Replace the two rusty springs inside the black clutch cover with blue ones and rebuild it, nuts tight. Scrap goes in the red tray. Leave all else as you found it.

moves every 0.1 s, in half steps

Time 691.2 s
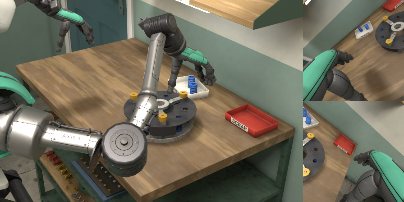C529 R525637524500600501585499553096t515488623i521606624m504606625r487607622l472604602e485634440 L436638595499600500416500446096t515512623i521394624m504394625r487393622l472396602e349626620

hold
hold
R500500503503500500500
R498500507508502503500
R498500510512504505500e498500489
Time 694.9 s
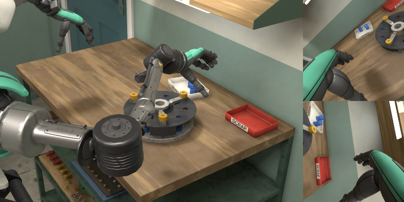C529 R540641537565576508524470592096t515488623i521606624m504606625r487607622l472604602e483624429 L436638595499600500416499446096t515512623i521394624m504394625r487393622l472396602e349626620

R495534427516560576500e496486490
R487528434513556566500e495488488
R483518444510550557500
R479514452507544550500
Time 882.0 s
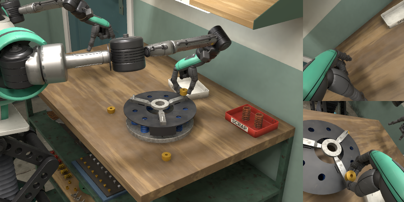C529 R528673585500600500407500538018t516530624i525564626m506562625r490543556l478542551e483621537 L452663659500600500416500445072t516513623i515394624m506457574r490460566l478461559e358638685

R499498498
R499498496
R499498496
hold
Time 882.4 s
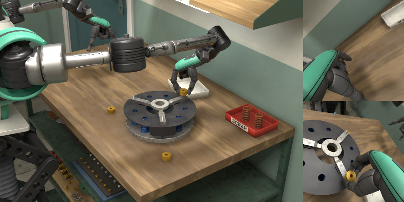C529 R528673585500600500407500538018t517530624i525564626m506561625r490543556l478542551e484620535 L452663659500600500416500445072t516513623i515394624m506457574r490460566l478461559e358638685

Rt501519494i497487496
hold
hold
R499504498
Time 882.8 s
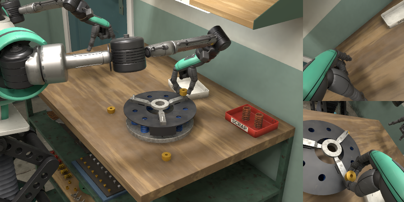C529 R528673585500600500407500538018t516530624i523564626m506561625r490543556l478542551e484620535 L452663659500600500416500445072t516513623i515394624m506457574r490460566l478461559e358638685

R499508498
R499510498
R499510498
R500506497500508500500
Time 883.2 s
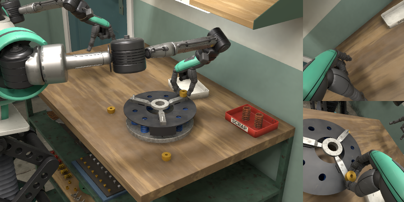C529 R528675585500600500407500538018t515530624i523564626m506561625r490543556l478542551e484621535 L452663659500600500416500445072t516513623i515394624m506457574r490460566l478461559e358638685

R500504497500518500500
R500504497500534500500
R500504497500554500500e511484421
R500506497500582500500
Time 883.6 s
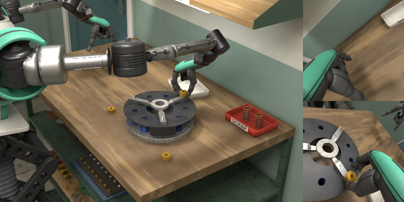C529 R528675585500600500418500557018t515530624i523564626m506561625r490543556l478542551e485620526 L452663659500600500416500445072t516513623i515394624m506457574r490460566l478461559e358638685

R497506497499604498500
R497508497499616498500e484478366
R497508497500616500500e475470386
R497508497502608499500
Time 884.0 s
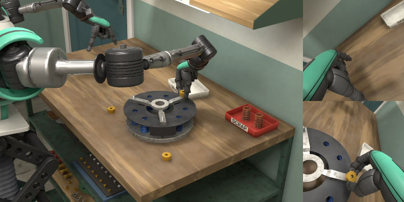C529 R529674585500600499478501598018t514529624i523563625m506561625r490543556l478542551e482614501 L452663659500600500416500445072t516513623i515394624m506457574r490460566l478461559e358638685

R496508498502600499500
R497508500500590500500
R497508500500584500500e483458480
R497508500499578498500e489466494
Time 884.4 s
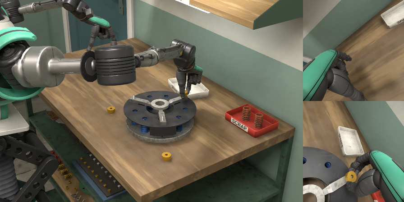C529 R529674585500600500540500592018t514529624i523563625m506561625r490543556l478542551e478608492 L452663659500600500416500445072t516513623i515394624m506457574r490460566l478461559e358638685

R497508500499578498500t505520493i499489496m499493497e497484503
R497510500499584498500e505510506
R498508501499590498500e512518516
R498506501499600498500
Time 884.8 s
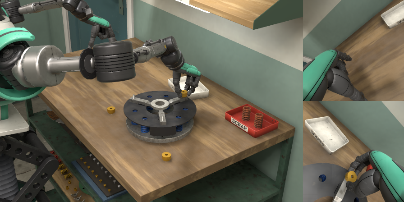C529 R528674585500600500583500556018t514529624i524563625m505561625r490543556l478542551e478607493 L452663659500600500416500445072t516513623i515394624m506457574r490460566l478461559e359638685

R500506503499610498500
R500504503497616497500e519482589 L501500502
R500504503497618497500
R501504502497618497500e512492611
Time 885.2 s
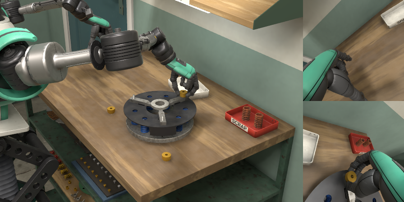C529 R528675585500600500598500482018t514529624i524563625m505561624r490543556l478542551e482605508 L452663659500600500416500445072t516513623i515394624m506457574r490460566l478461559e359638685

R503502503497620497500
R503500503497620497500e499510612
R503498503497618497500t507521494i498490497m500494498e493516604
R504494502500618497500
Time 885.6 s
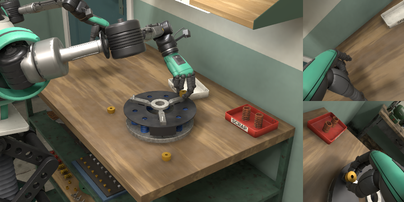C529 R528675585500600500555500416018t513529624i524562625m505561625r490543556l478542551e483607530 L452663659500600500416500445072t516513623i515394624m506457574r490460566l478461559e358638685

R505492503500618497500
R504490502499586498500
R504492502499542498500
hold
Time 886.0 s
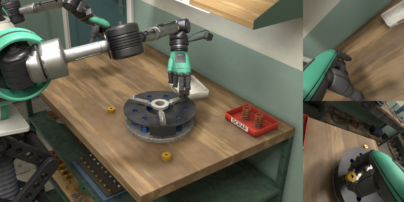C529 R528675585499600500500500400018t514530624i524564625m505562626r490543556l478542551e482613542 L452663659500600500416500445072t516513623i515394624m506457574r490460566l478461559e359638685

hold
hold
R504492499499498498500t505513497i499492498m500495498
R504492499500492500500t501503499i500498499m500499499e498488494
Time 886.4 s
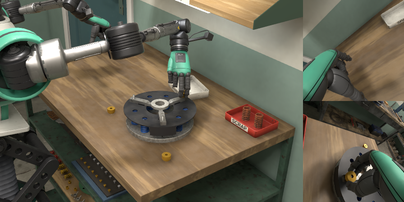C529 R527675585499600500500500400018t514529624i524564626m505562626r490543556l478542551e481613542 L452663659500600500416500445072t516513623i515394624m506457574r490460566l478461559e359638685

R502492499502486499500t500499500i500501500m500501500e501482489
R502494499502474499500t500499500i500502500m500502500
R500498497500438500500t500499500i500502500m500502500
R502500499501404502500t500498500i500503500m500503500
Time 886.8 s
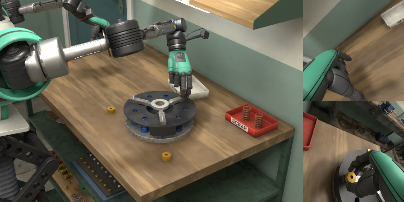C529 R528674585500600500522500402023t514527625i524566626m505565626r490543556l478542551e482610537 L452663659500600500416500445072t516513623i515394624m506457574r490460566l478461559e359638685

R499500498501384502500t500494500i500506500m500508500r500499502l500499501e509462410
R499500498500380503500t501493500r500500504l500500503
R497500500500378503500i499504500m501505500r500499504l500499504e498478398
R497502500500378503500t501499500r500497504
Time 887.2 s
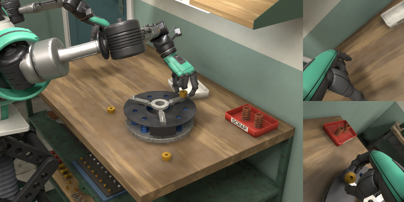C529 R528674585500600500586500450036t514520625i524571626m505572626r490542560l478541554e483604518 L452663659500600500416500445072t516513623i515394624m506457574r490460566l478461559e358638685

R497502500503378503500r500498504l501498505e488500389
R499502498503380503500t500502500r500499505
R497500500503384503500e484536403
R500500500503388503500l500500502
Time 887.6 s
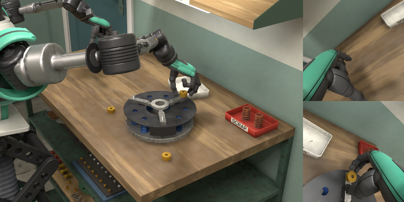C529 R527674585500600499595501530036t515522625i523572626m506572626r490540565l479539559e480606498 L452663659500600500416500445072t516513623i515394624m506457574r490460566l478461559e358638685

R500502500503396503500
R503500500504406502500
R502500499503412503500
R502500499503414503500
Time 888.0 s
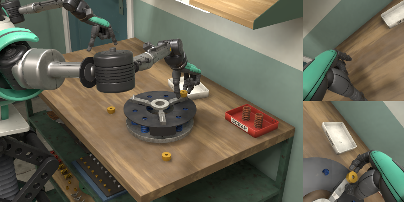C529 R527674585500600499555501583035t515522625i523572626m506572626r490540566l479539560e478612490 L452663659500600500416500445072t516513623i515394624m506457574r490460566l478461559e359638685

R501498502501414502500e511544512
R501498502501408502500e518556530 Le498494501
R500500500501396502500
R500498500503384503500
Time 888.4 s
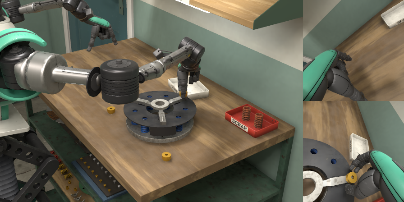C529 R528674585500600499495501600035t515522625i523572626m506572626r490540566l479539560e481621495 L452663659500600500416500445072t516513623i515394624m506457574r490460566l478461559e358637685

R500502500501378502500
R501502502501378502500
R500502503501384502500e508502649
R500500503498394501500
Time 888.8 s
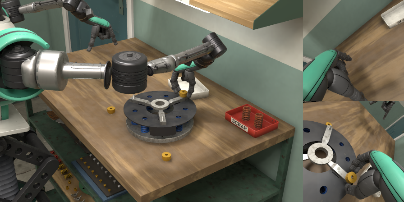C529 R528675585499600501423499564035t515522625i523572626m506572626r490540566l479539560e485625520 L452663659500600500416500445072t516513623i515394624m506457574r490460566l478461559e358637685

R500496500499430498500
hold
R502498496497494497500
hold
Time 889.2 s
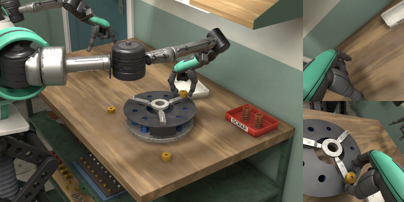C529 R528675585500600501407500538035t515522625i523572626m506572626r490540566l479539560e484624533 L452663659500600500416500445072t516513623i515394624m506457574r490460566l478461559e358637685

hold
Rt500505500i500495500m500494500
R502498499
R502498496500502500500t500505500i500494500m500494500
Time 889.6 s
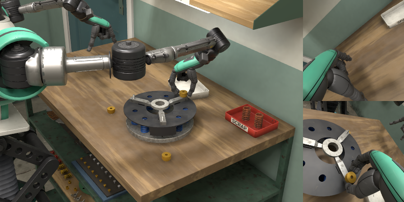C529 R528675585500600500407500538028t515525625i523569626m506568626r490540566l479539560e484624533 L452663659500600500416500445072t516513623i515394624m506457574r490460566l478461559e358637685

R502500496t500505500i500494500m500494500
R502500499500502500500t500505500i500494500m500494500
R500500500500502500500t500502500i500494500m500499499
R500500500500506500500t500504499i500498499m500496498
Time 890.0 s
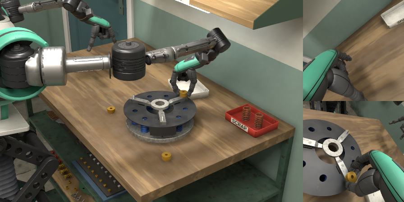C529 R528674585500600500408500539021t515528625i524564626m506565627r490540566l479539560e484624533 L452663659500600500416500445072t516513623i515394624m506457574r490460566l478461559e358637685

R502500499500508500500t501510497i499496498m500494497r500500498l500500498
R502500499500516500500t501512497i499496498m500493498r500500497l501500497
R500500500500530500500t501511497
R500502500499564498500t501511497i499494498m500493497r500500497l501501497e508494406
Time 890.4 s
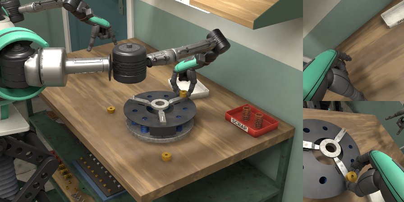C529 R528675585500600500413500549020t515529624i524564625m506565626r490540563l479539557e485624528 L452663659500600500416500445072t516513623i515394624m506457574r490460566l478461559e358637685

R499502498499598498500t501512496m500492497r500500497
R499504498500618500500t501513496i499493498l500500498e489488353
R500502497502620499500t502515496r500500497l500500498
R499502498502614499500t502515496m499492497l500500498
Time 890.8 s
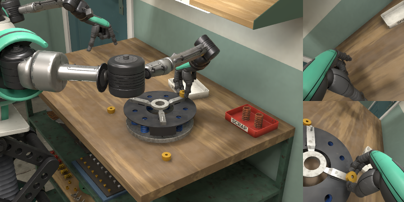C529 R528674585500600499468501595019t515529624i524563625m506564625r490540560l479540554e483622502 L452663659500600500416500445072t516513623i515394624m506457574r490460566l478461559e358637685

R499504498500608497500i498493498r500501497l500501498
R499504498500600497500l500501498e478474445
R500504500500594497500
R500504497499592498500r499501499l500501498
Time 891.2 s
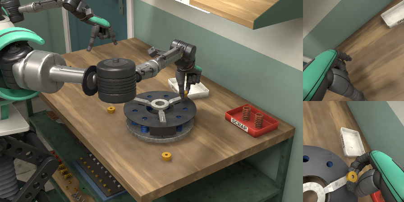C529 R528674585500600500537500593019t514530624i524563625m505564625r491541557l479541552e478618490 L452663659500600500416500445072t516513623i515394624m506457574r490460566l478461559e358637685

R500504497499592498500
R502504499499592498500
R502502499499598498500t503514496r500501499
R502502499497608497500
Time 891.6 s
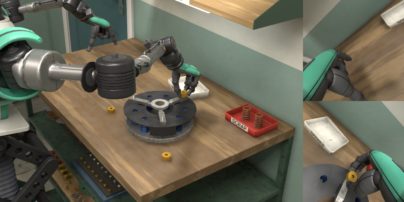C529 R528674585499600501585500553019t514530624i524564625m505564625r490542556l478542551e479615491 L452663659500600500416500445072t516513623i515394624m506457574r490460566l478461559e358637685

R503502497497618497500
R503500497497622497500e525486595
R503500497496622498500
R503500497496622498500
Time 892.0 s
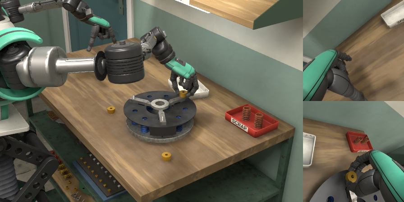C529 R528675585500600501597500474019t516529624i524563625m505563625r490542556l478542551e484613508 L452663659500600500416500445072t516513623i515394624m506457574r490460566l478461559e358637685

R503498497497622497500e508506615
R503498497497622497500
R500498497497622500500e490498610
R500498497497622500500e478482612
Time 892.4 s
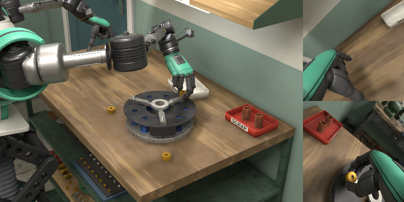C529 R528675585500600500546500411019t515529624i524563625m505562625r490542556l478542551e484615529 L452663659500600500416500445072t516513623i515394624m506457574r490460566l478461559e358637685

R500496497499606498500m501495498r500501500e477484592
R502496499499562498500
R500496497500522500500
hold
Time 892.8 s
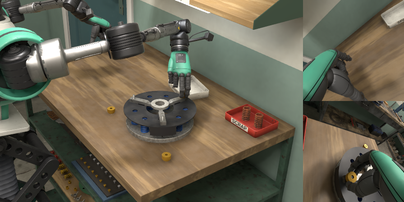C529 R528675585500600500499500400019t514529624i524563625m506563625r490543556l478542551e482613542 L452663659500600500416500445072t516513623i515394624m506457574r490460566l478461559e358637685

hold
R500496497500496500500t502514496i499494498
R500494497500492500500t501506498i500498499m500498499
R502492496500484500500t500499500i500501500m500501500
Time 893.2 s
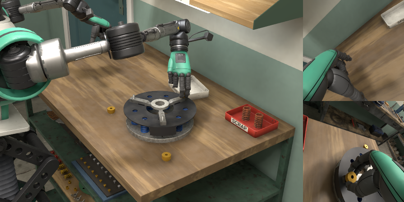C529 R528675585500600500501500400020t515528624i524563625m506563625r490543556l478542551e482613541 L452663659500600500416500445072t516513623i515394624m506457574r490460566l478461559e358637685

R503492497501472502500t500499500
R502494499501438502500t500499500i500502500m500502500
R499500498501404502500t500499500i500503500m500503500e508460427
R499500498500384503500t500497500i500505500m500505500
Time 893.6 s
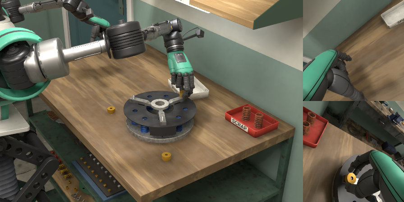C529 R528674585500600500540500408025t515525625i524565625m506566625r490543556l478542551e483608533 L452663659500600500416500445072t516513623i515394624m506457574r490460566l478461559e358637685

R497500497500380503500t499495500i500507501m500506500r500500503l500499501
R499502498500378503500r500498506l501498505e500486394
R500502500503378503500t500499500i500503500r500496505l500498504
R498502501503378503500r500498505l500498506e486500387
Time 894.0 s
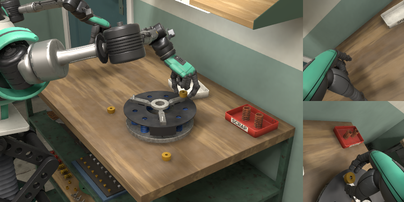C529 R528674585500600499595500469036t514520625i524571626m506571625r490541561l479540554e483605512 L452663659500600500416500445072t516513623i515394624m506457574r490460566l478461559e358637685

R497502500503380503500r500501503l500499504
R497500500503382503500r500501503l501500504
R500500500503388503500r500500502l501500502
R502500499503398503500e484522448
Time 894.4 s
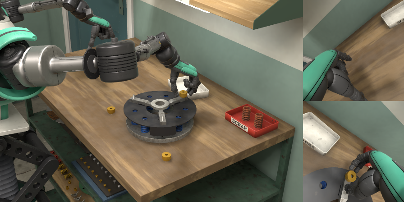C529 R528674585499600499588501548035t515521625i524571625m506572625r490541565l479539559e479608494 L452663659500600500416500445072t516513623i515394624m506457574r490460566l478461559e358637685

R503500500504408502500r500499501
R503498500504414502500
R501498502503416503500
R501498502501414502500e511544512
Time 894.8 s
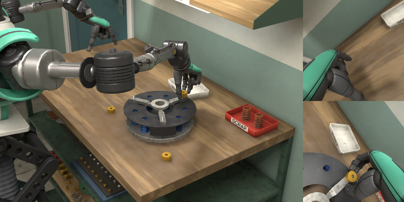C529 R528674585500600499544501590035t515521625i524571625m506572625r490540566l479539559e478613490 L452663659500600500416500445072t516513623i515394624m506457574r490460566l478461559e358637685

R501498502501410502500e517564525
R502500499501398502500
R502502499503386503500
R501498502503378503500
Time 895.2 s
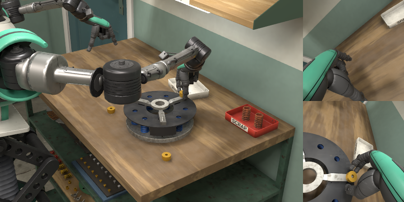C529 R528674584500600499477501597035t515521625i524571625m506572625r490540566l479539559e482623499 L452663659500600500416500445072t516513623i515394624m506457574r490460566l478461559e359637685

R500500503501378502500
R500500503500382500500
R500500500500392500500e496494657
R500498500498426501500
